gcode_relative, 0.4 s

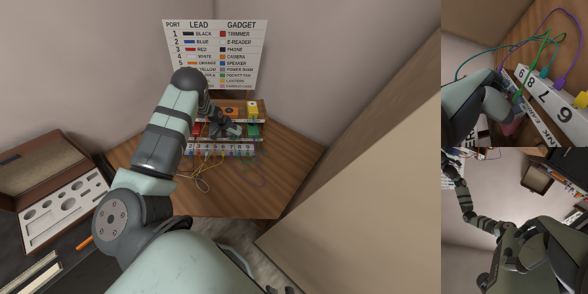R 151 -54 982, 33 26 91, -35 93 -14, 14, tips 15 21 91, 14 58 92, 6 36 62, -9 34 55. L 565 330 909, 19 16 -97, -55 84 3, 3, tips 17 -28 91, 15 -49 92, 6 -38 53, -8 -37 46. Base. Head 39 52. Camera 110 46 1510, 48 40 -78, 64 -77 0

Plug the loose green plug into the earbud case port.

T1 G91 G1 X0.4 Y0.6 Z0.0 A0.0 B0.0 C0.0 S14.0
T2 G91 G1 X-0.2 Y0.3 Z-0.6 A0.0 B0.0 C0.0 S4.9
T2 M100 (thumb) 1.0 21.2 11.7
T2 M100 (index) -3.9 -20.0 14.1
